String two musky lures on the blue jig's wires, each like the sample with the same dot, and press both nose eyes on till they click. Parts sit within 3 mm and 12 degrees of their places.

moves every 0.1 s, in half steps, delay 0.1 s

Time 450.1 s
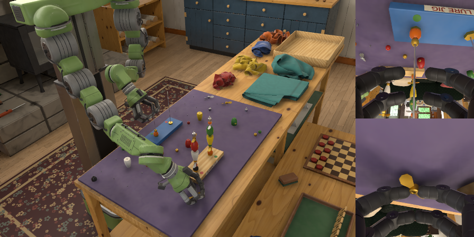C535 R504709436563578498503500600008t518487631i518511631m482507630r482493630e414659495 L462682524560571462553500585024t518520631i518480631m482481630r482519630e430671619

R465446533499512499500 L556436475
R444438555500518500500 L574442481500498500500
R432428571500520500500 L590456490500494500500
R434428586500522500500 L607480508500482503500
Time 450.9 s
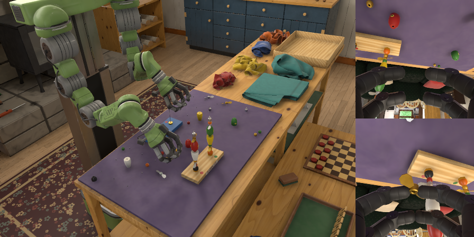C535 R482682470560578481529501596008t518487631i518511631m482507630r482493630e395674523 L505674528563575479531500595024t518520631i518480631m482481630r482519630e438666604

R467442616501514499500e474502552 L625534538500468503500
R465444615501516499500e477498549 L623538531502468504500
R464446616501516501500e479492543 L624542524502468504500
R461448616501516501500 L624544516500474503500
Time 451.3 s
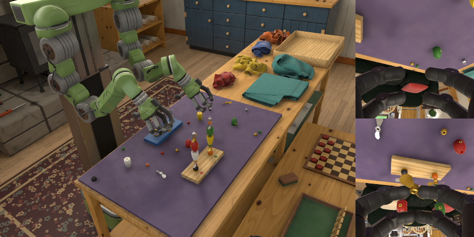C535 R476671491558577475539501592008t518487631i518511631m482507630r482493630e388675534 L528681533564577493511500599024t518520631i518480631m482481630r482519630e448664597

R461452616501516501500 L625550509500480503500
R460454615501516501500 L620552499
R462458609500514500500 L619554492
R468470588501512499500 L615558484
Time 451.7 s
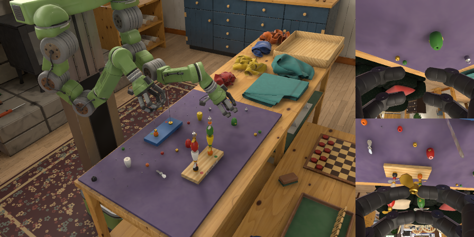C535 R468661514555577468549501587008t518487631i518511631m482507630r482493630e382671542 L554691534562578499502499600024t518520631i518480631m482481630r482519630e463660589

R476484565503510500500 L612560475
R485504537 L606562467
R494518519 L598558467
R497518506 L572544474
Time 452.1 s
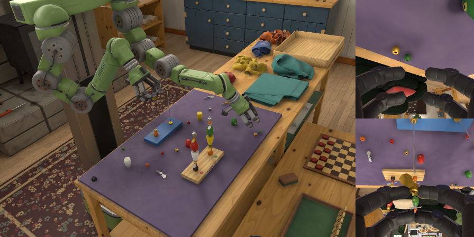C535 R464660523553578466553500585008t518487631i518511631m482507630r482493630e379670543 L577703528562578500502499600024t518520631i518480631m482481630r482519630e480650579

L545530484
L518516492
L503506497499500499500
hold
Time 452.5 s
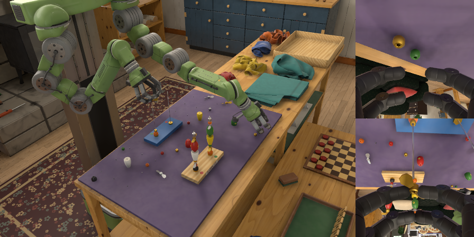C535 R464661523553578467553500585008t518487631i518511631m482507630r482493630e378670543 L584707526563578499502500600024t518520631i518480631m482481630r482519630e486643575

R499502501
hold
hold
hold
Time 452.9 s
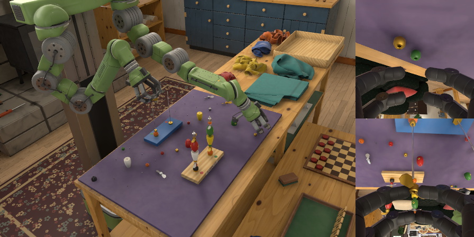C535 R464661523553578467553500585008t518487631i518511631m482507630r482493630e379670543 L584707526563578499502500600024t518520631i518480631m482481630r482519630e486643575

R497504500 L499500499
hold
hold
L497502500
hold
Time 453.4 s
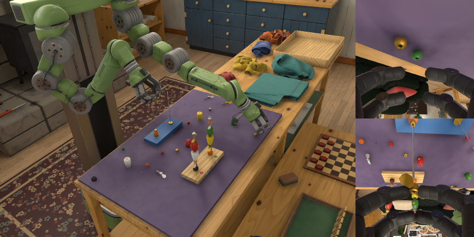C535 R464661523553578467553500585008t518487631i518511631m482507630r482493630e378670543 L583707525563578499502500600024t518520631i518480631m482481630r482519630e486643575

R499504501 L499508501
R499510501 L499518504
R499514501 L499528504t500493500i500505500m500505501r500495501
R497516500 L497532503
